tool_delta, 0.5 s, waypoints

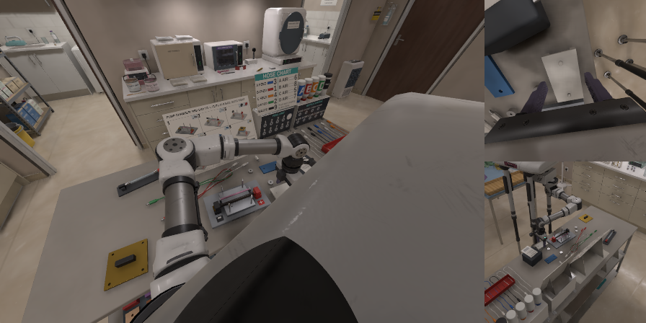R 177 551 412, 0 100 0, 39 0 -92, 72. Base. Camera 596, 0 69 72, 100 0 0

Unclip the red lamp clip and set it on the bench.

R441485427500500499500 B500500500
